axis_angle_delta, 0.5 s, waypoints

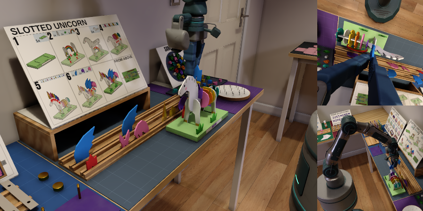R 530 -143 207, 1 2 -100, 18 98 2, 3. Base. Camera 245 666 471, 40 -82 -41, -90 -45 0

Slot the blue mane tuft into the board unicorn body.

position: 0.0 -0.1 -0.9; rotation: -0.26 0.44 -0.86 1.3; gripper: 0.0
base: 0.0 0.0 0.0
